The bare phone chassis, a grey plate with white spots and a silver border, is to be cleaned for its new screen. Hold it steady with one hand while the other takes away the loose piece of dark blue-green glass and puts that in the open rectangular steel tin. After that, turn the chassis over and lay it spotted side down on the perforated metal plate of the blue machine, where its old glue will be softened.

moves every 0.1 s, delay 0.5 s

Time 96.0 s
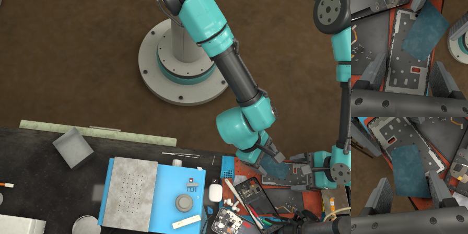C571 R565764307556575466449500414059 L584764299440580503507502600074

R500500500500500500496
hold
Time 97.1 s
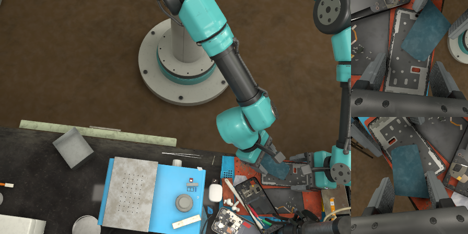C571 R565763307556575466449500414056 L584764299440580503507502600074

R472468503503502503500
R465466504504502503500
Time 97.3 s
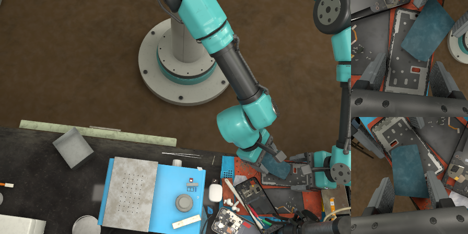C571 R565760307556575466449500414056 L584764299440580503507502600074

R463466505504502504500
R462468505504502505500
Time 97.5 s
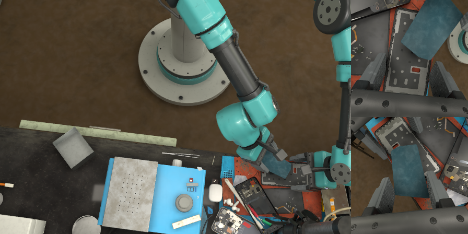C571 R563755307556576466449500414056 L584764299440580503507502600074

R460474505504502504500
R456481505504503504500
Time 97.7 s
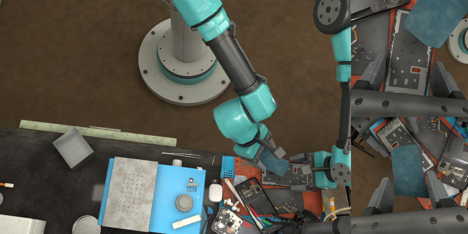C571 R558748308554577467448500415056 L584764299440580503507502600074

R452489506504503504500
R450494506504502504500
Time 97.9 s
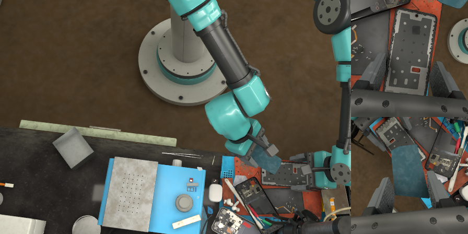C571 R550741308552580468446501416056 L584764299440580503507502600074

R449498506504502504500
R449498507504502505500
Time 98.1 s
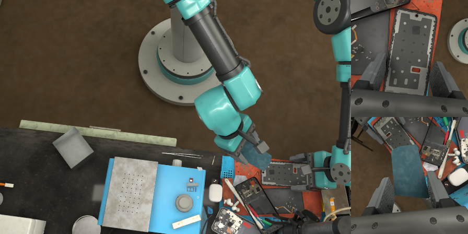C571 R542734309548582470445502417056 L584764299440580503507502600074

R449498506504502505500
R449498506504502504500
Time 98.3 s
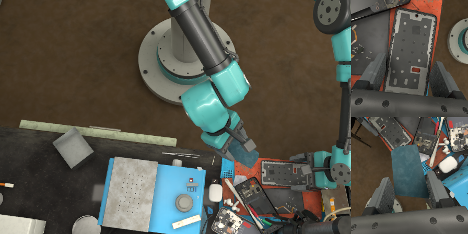C571 R532730310545584471443502418056 L584764299440580503507502600074

R449499506504502504500
R449498506504503504500
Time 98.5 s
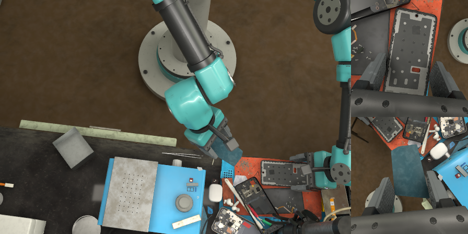C571 R520729312542586473442503419056 L584764299440580503507502600074

R449498507504503504500
R449498506504502504500
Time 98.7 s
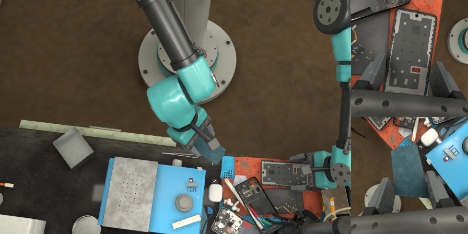C571 R509729313539589475440503420056 L584764299440580503507502600074

R449499506504502504500
R449499506504502504500
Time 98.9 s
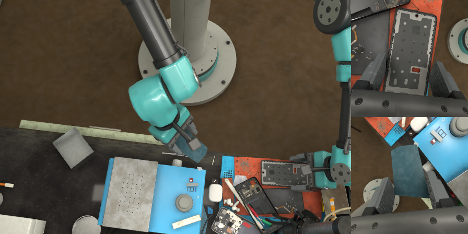C571 R498729314536590477439504421056 L584764299440580503507502600074

R451504506504502504500
R454510505504502505500
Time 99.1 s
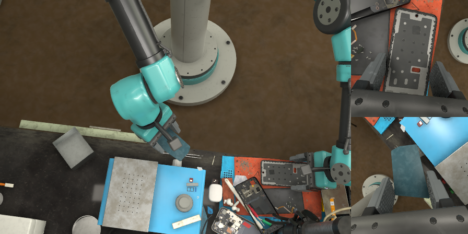C571 R487728315533592479437504423056 L584764299440580503507502600074

R457519505504503505500
R460526505504503504500
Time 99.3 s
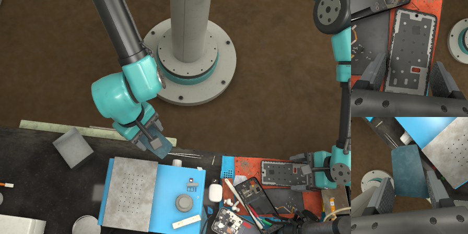C571 R475728316530594481436505423056 L584764299440580503507502600074

R464529505503502503500
R470525504502501503500
